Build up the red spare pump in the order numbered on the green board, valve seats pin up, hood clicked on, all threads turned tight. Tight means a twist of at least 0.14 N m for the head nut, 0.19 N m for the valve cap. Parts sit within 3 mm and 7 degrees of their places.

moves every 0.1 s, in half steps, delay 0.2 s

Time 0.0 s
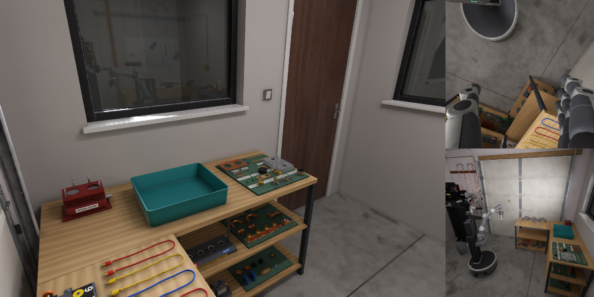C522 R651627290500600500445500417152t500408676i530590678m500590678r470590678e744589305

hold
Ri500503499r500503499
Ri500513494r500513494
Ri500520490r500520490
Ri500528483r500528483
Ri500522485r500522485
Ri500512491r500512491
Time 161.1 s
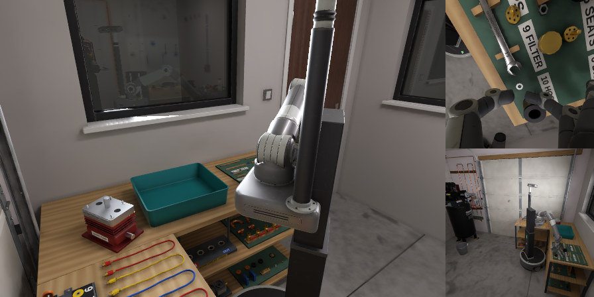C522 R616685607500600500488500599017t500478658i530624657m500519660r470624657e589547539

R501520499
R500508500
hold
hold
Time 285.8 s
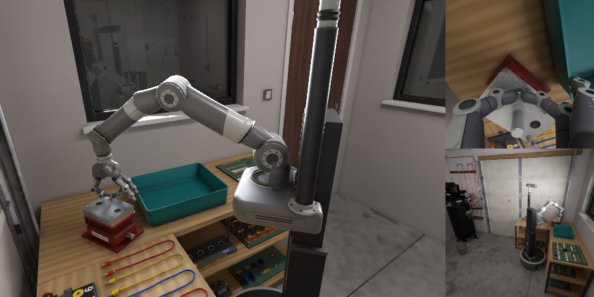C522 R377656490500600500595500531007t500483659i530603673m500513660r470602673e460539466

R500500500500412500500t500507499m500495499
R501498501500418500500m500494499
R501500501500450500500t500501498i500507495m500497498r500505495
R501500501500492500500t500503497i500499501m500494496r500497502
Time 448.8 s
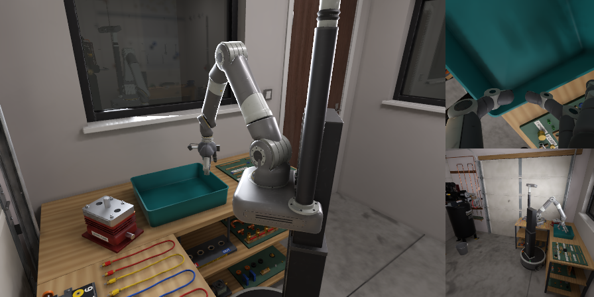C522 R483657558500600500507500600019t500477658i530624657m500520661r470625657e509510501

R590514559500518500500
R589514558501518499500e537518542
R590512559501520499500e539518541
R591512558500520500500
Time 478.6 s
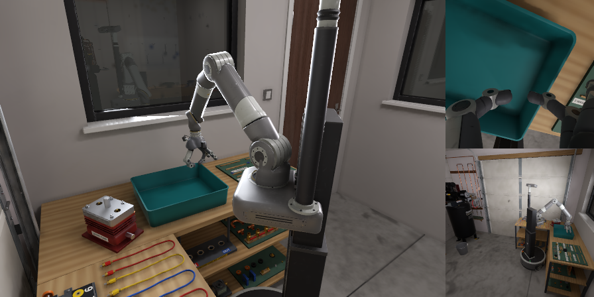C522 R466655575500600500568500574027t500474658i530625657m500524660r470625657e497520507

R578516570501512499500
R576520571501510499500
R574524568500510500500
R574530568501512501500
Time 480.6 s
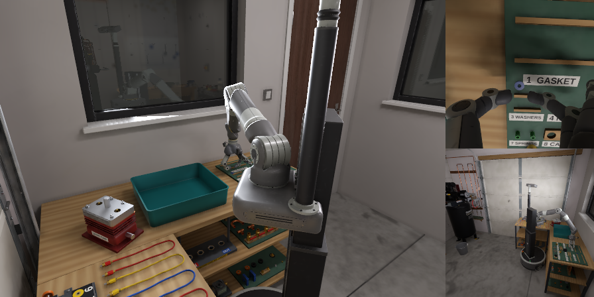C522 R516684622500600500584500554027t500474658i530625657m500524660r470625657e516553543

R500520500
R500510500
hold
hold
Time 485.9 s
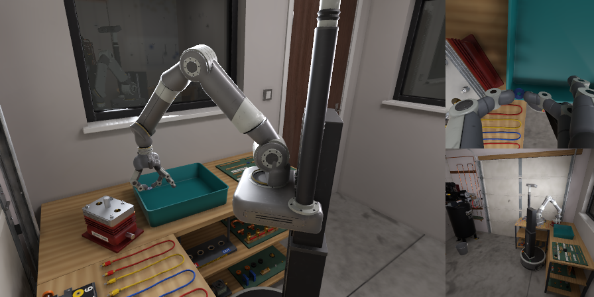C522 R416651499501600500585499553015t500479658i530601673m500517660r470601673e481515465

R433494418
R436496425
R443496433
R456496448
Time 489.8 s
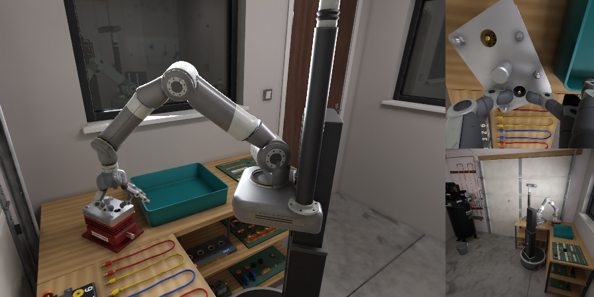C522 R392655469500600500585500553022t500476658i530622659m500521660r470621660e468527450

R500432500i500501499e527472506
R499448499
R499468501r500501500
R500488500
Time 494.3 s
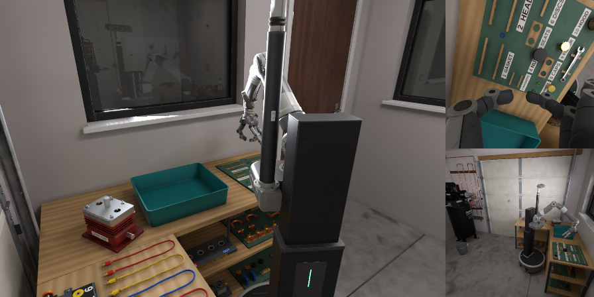C522 R540636624500600500578500437022t500476658i530623659m500521660r470625657e548519538

hold
R500502503500502500500t500499500m500501500
R503520519500514500500t500497500m500503500
R508538536500526500500
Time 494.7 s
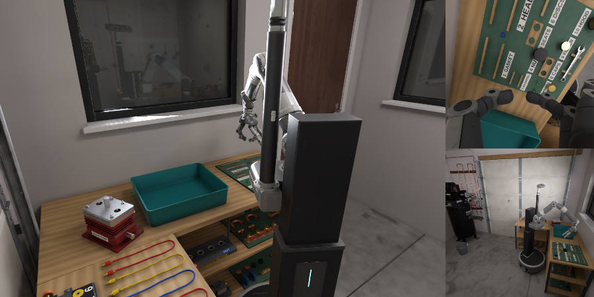C522 R539636624500600500578500437022t500476658i530623659m500521660r470625657e548519538

R510548545500532500500t500498500
R509548546500534500500
R509546546500534500500
R510548545503534500500
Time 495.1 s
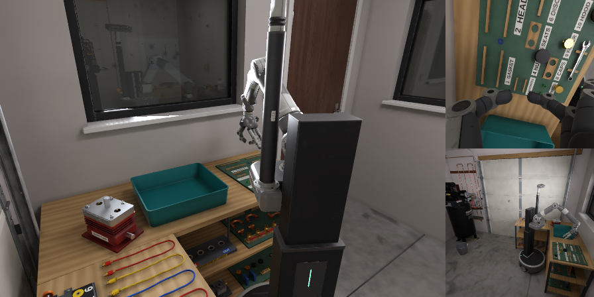C522 R540643631500600500566500425027t500474658i530623659m500524660r470625657e546526544

R511548546503534500500
R509546546501532501500
R509548546500532500500
R510548545501534499500
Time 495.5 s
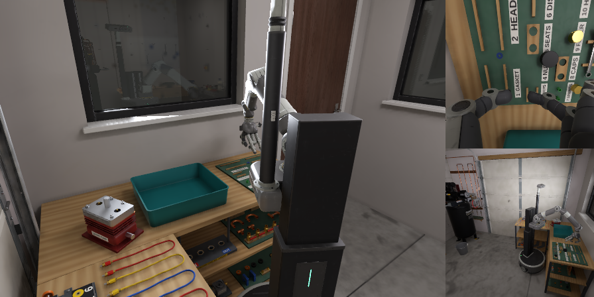C522 R542654641500600500544500410027t500474658i530623659m500524660r470625657e544539554

R509548546503534500500
R509546546503532500500
R509548546501532501500
R507546544501532501500
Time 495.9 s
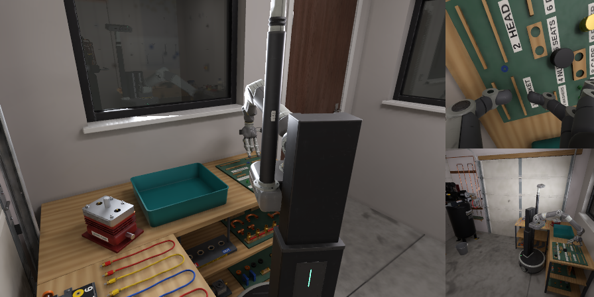C522 R544664651500600499519499402027t500474658i530623659m500524660r470625657e544554562

R509538537501528499500
R507528529503520500500
R503516516501510501500
hold
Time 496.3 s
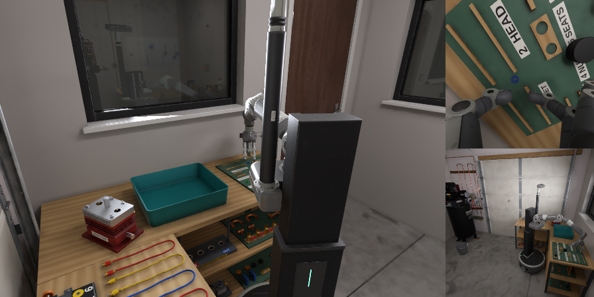C522 R546674661500600499495499400027t500474658i530623659m500524660r470625657e547572568

hold
hold
R500528500
R500554500
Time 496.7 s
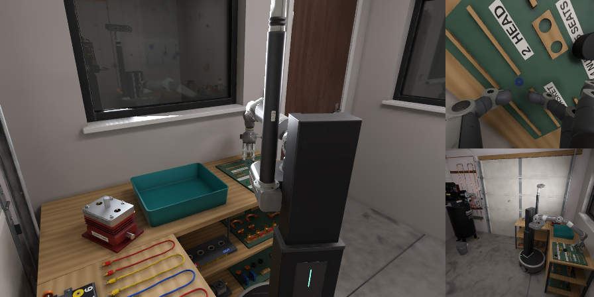C522 R546676663500600499490499401027t500474658i530623659m500524660r470625657e549576569

R500560500
R500548500
R500534497
R499520501
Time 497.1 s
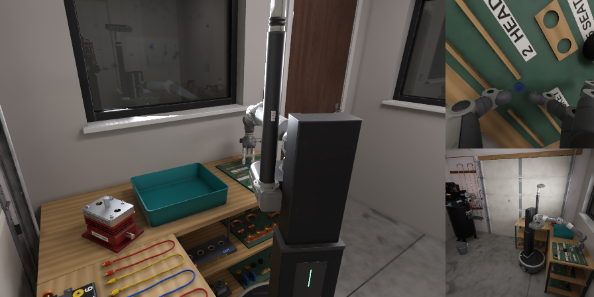C522 R546686663500600499490499400027t500474658i530623659m500524660r470625657e549582570

R499510501
R500504500
hold
Rt500505500i500502498m500496500
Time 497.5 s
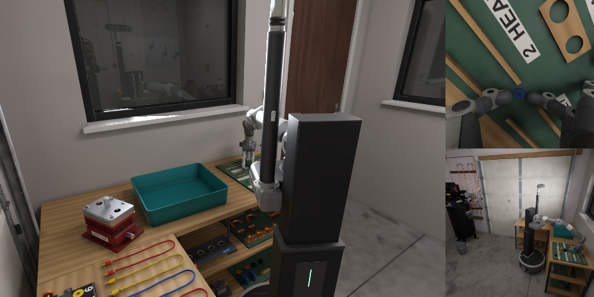C522 R546691663500600500490500400027t500474658i530623659m500524660r470625657e550586571

hold
Rt500505500m500495500
Rm500496500
Rt500503501m500496501
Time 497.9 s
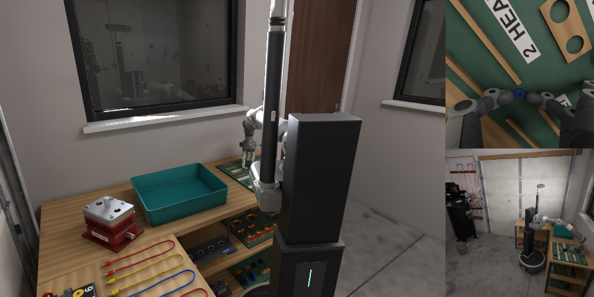C522 R546691663500600500490500400020t500478657i530622659m500521660r470625657e550586571

Rm500496501
Rt500499500m500500501
Rt500500499i500502498m500497498r500499501
Rt500501498i500498502m500495497r500495505
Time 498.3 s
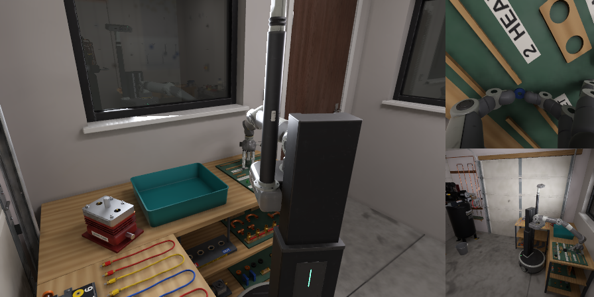C522 R546691663500600500490500400015t500480658i530622659m500518661r470625657e550586571

Ri500494505m500496498r500493506
Rt500503499i500493506m500495498r500492507
Ri500493506r500492506
Ri500493505r500492506
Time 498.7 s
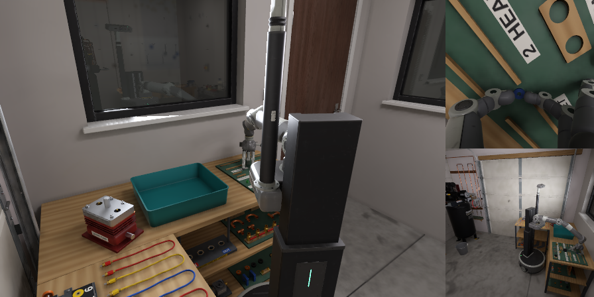C522 R546691663500600500490499400015t500479657i530619662m500517660r470620661e550586571

R501502501
R501498501i500495504r500492506
R501494504
R501486504504500499500
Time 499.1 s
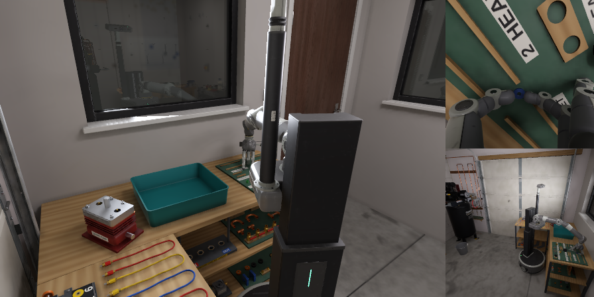C522 R546690662500600498490498401015t500479658i530614666m500517660r470615665e550587571

R500476503r500498501
R499454501
R500432500
R501412499r500497502
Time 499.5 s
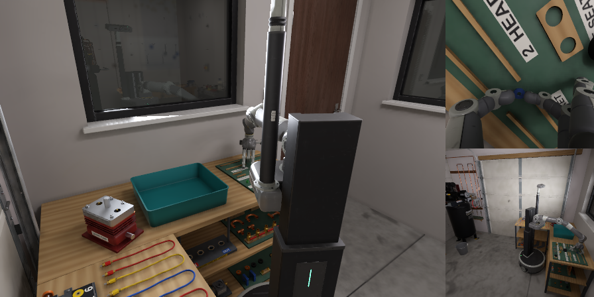C522 R546686663500600500490500401015t500479658i530612668m500517660r470609670e549583570

R501404499
R500402500
R499404501
R500412500
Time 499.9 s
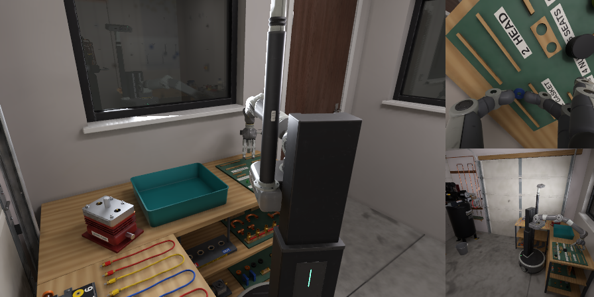C522 R546664663500600501490501401015t500479658i530612668m500517660r470607671e547567567

R501424499
R501442499
R500460500
R500480500
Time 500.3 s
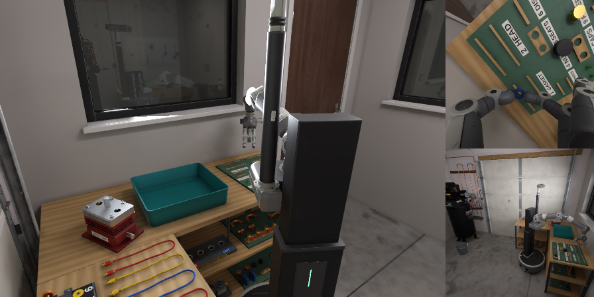C522 R546648663500600500490500401015t500479658i530612668m500517660r470606671e548560566

hold
hold
hold
hold
R497500500
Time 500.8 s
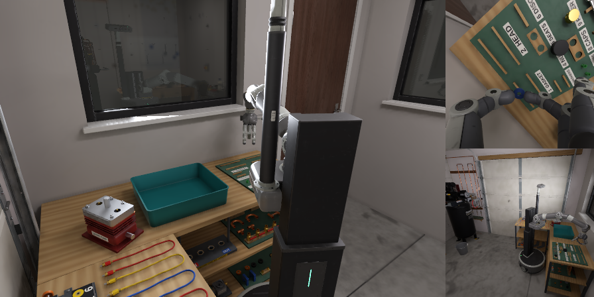C522 R546644663500600500490500401015t500479658i530612668m500517660r470606671e548559565

B496500509
B488500526
B480499544
R495494494 B475499557
R495498497 B473498561
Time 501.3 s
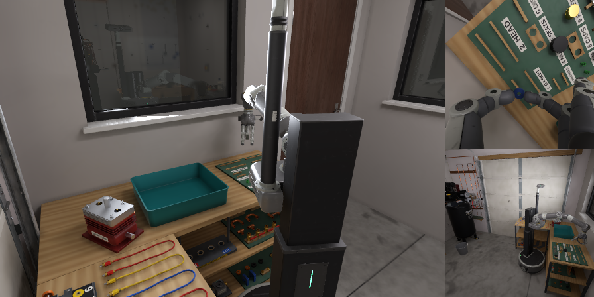C522 R540644660500600499493499400015t500479658i530612668m500517660r470606671e545559562

R500500500 B474498560
B477499552
B482499538
R505502503 B490500523
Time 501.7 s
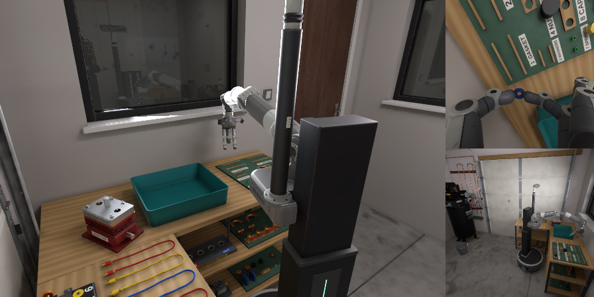C522 R505644637500600500512500401015t500479658i530612668m500517660r470606671e529559543

R504502504 B497500509
R505502506 B502500508
B504500518
R496498498 B506500531
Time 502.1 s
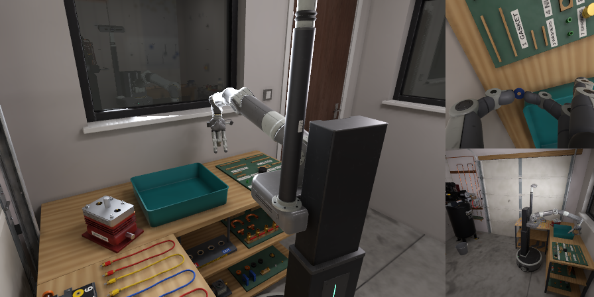C522 R492644626500600500519500402015t500479658i530612668m500517660r470606671e523559534

R493500495 B507500542
R496502498 B508500551
R499500499 B510500559
R499498499 B511500565
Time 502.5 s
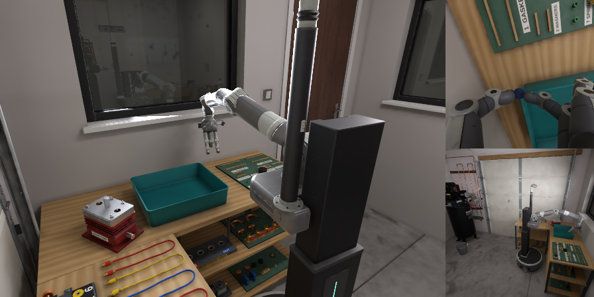C522 R476644620500600500528500404015t500479658i530612668m500517660r470606671e515559531

B512500570
B513501574
B513501576
R499500499 B513501576
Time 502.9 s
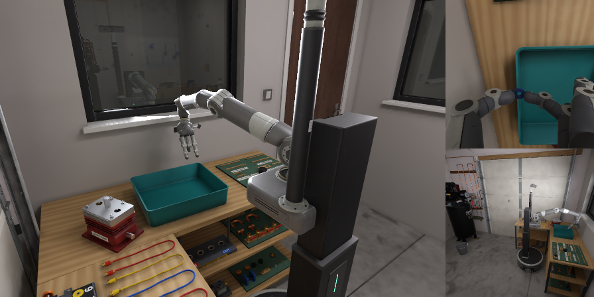C522 R440644600500600500546500411015t500479658i530612668m500517660r470606671e497559520

B513501574
B512501572
B511501567
B510501560
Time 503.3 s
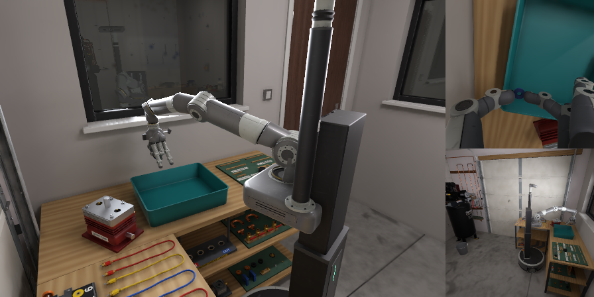C522 R405644567500600500566500425015t500479658i530612668m500517660r470606671e478559503

R503498503 B509500553
B508500544
B506500535
R501500501 B504500524
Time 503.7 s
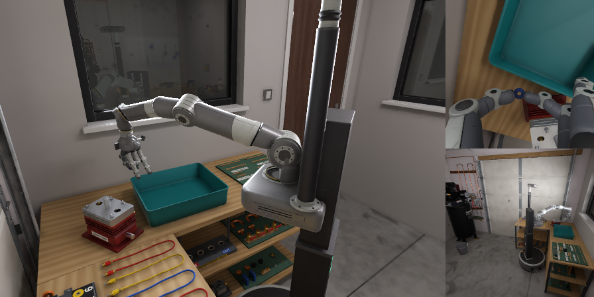C522 R383644536500600500579500439015t500479658i530612668m500517660r470606671e467559487

B502500513
R502500506
R501500504
hold
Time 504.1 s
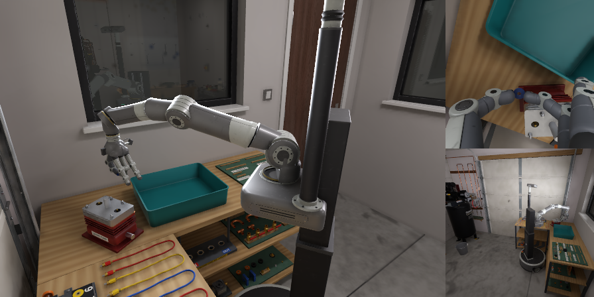C522 R375644522500600500584500445015t500479658i530612668m500517660r470606671e463559479

hold
R495502483500476500500
R492502467500452500500
R493502458500444500500
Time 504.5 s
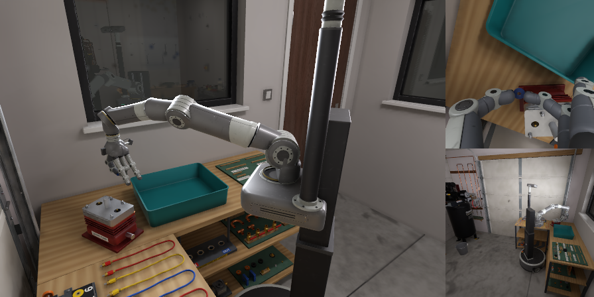C522 R375644522500600500584500445015t500479658i530612668m500517660r470606671e463559479

R493504458500444500500
R491504460500446500500
R492504461500446500500
R492504461500446500500
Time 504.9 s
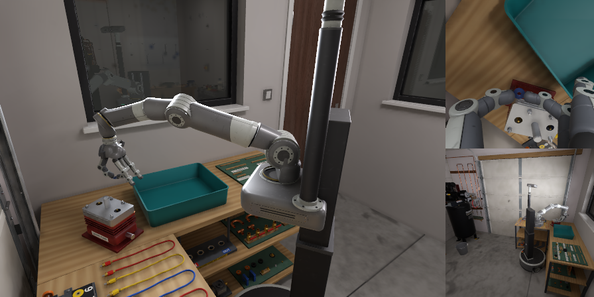C522 R374645514500600500598500483015t500479658i530612668m500517660r470606671e463557476

R491502460500446500500
R490502461500446500500
R491504460500446500500
R491504457499444501500
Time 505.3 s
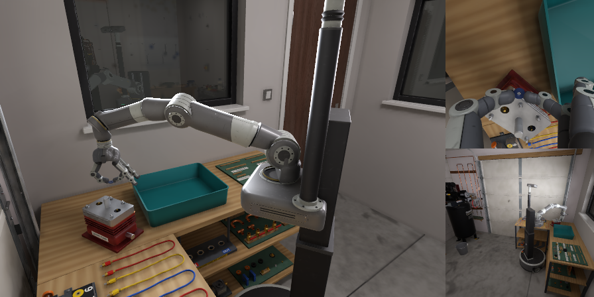C522 R372646505500600500597500525015t500479658i530612668m500517660r470606671e463556473

R491502460499444501500
R491504463500446500500
R492506461500446500500
R491506460500446500500
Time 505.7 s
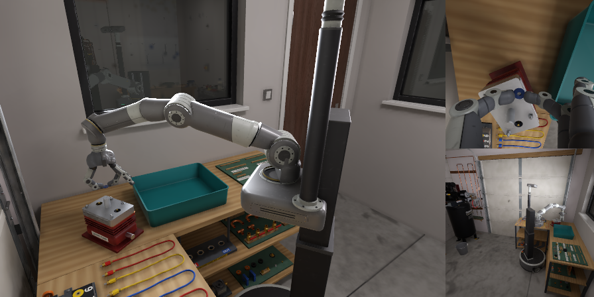C522 R370646496499600500577500564015t500479658i530612668m500517660r470606671e463555471

R492506461500446500500
R492508464499448499500
R493506468499454499500
R496502480500472500500
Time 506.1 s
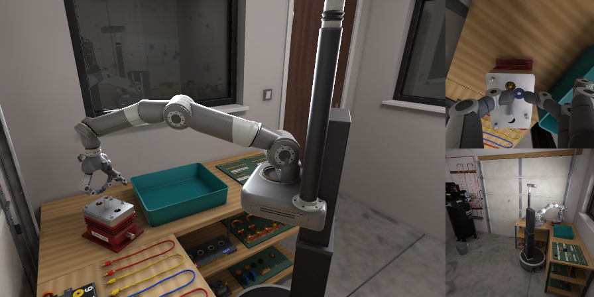C522 R368648487500600500543500590015t500479658i530612668m500517660r470606671e463556469

hold
hold
hold
R501520501
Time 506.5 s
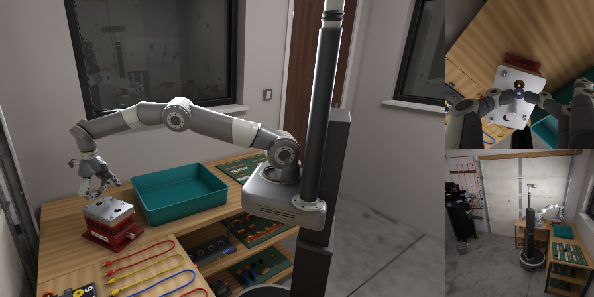C522 R367648482500600500522500598015t500479658i530612668m500517660r470606671e462558468

R500540500
R499540501t500504498m500496499
R499526501
R500516500
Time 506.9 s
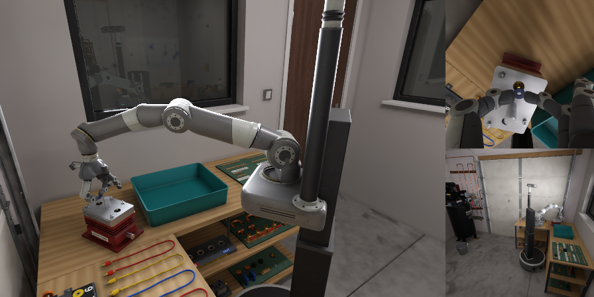C522 R367653483500600500523500597015t500479658i530612668m500517660r470606671e462560468

R501514499
hold
hold
hold
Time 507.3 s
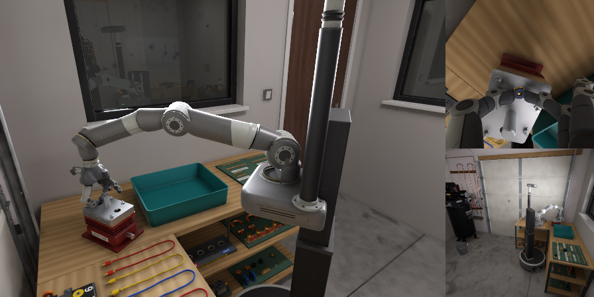C522 R367658483500600500523500597014t500480657i530612668m500517660r470606671e461562468

Rm500495498
hold
Rt500501500m500497499
Rt500500499m500500499
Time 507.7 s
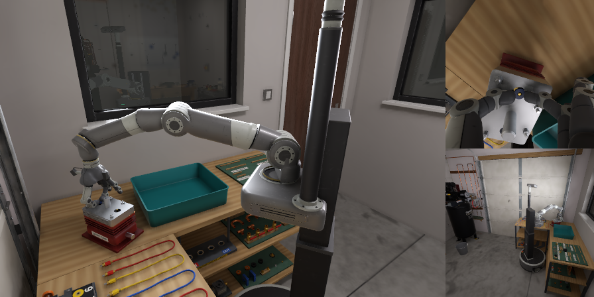C522 R367658483500600500523500597014t500480657i530612668m500518661r470606671e461562468

Rt500498500m500502500
Rt500497500m500503500
Rt500496500m500504500
Rt500498501i500505496r500508495
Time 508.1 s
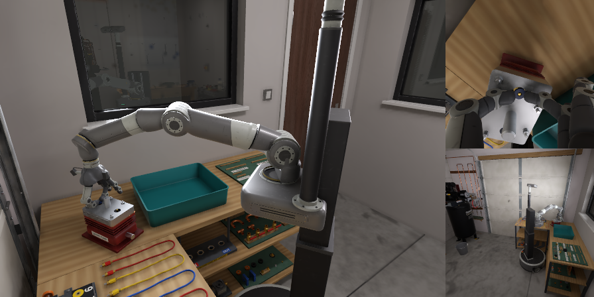C522 R367658483500600500523500597015t500480657i530612668m500518660r470606671e461562468

Ri500507495r500512492
hold
R508484506i500505496r500506495
R520458514i500507494r500507494
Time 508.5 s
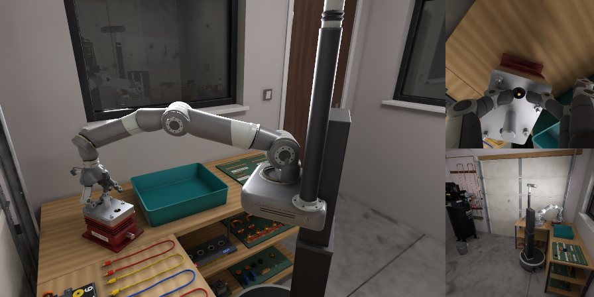C522 R367658483500600500523500597021t500477658i530614666m500521661r470613667e461562468

R541440525t500501500i500507494m500498500r500508493
R563440538
R577458547i500503497
R585480550
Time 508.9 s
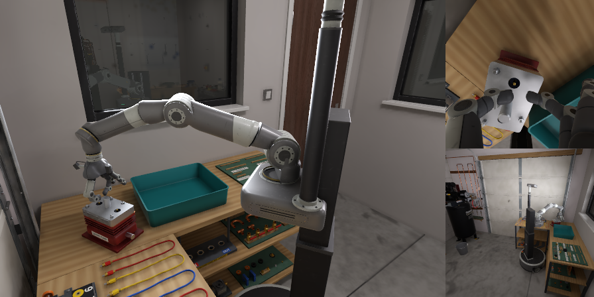C522 R372650486500600500523500597021t500477658i530622660m500521661r470621660e465552468

R589498552
R589506552500502500500i500503497
R587510553
R589510555500502497500
